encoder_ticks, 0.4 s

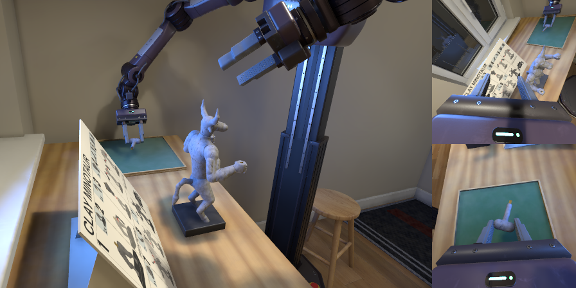R joints 22 68 -74 54 -24 46 23, 362 -482 71, 30 57 -77, 87 -49 -2, 44. L joints 106 53 -122 103 -17 18 -132, 569 81 415, 31 -73 -61, -89 0 -45, 60. Torso joints 946. Base. Camera 1006 368 474, -76 -55 -36, -61 79 8
2304,2821,1201,2668,1780,2571,2311,44,3258,2652,655,3223,1852,2250,542,60,946,0,0,2048

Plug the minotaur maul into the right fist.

2166,2906,1328,2896,1843,2446,2551,35,3258,2651,655,3222,1852,2250,542,60,946,0,0,2048
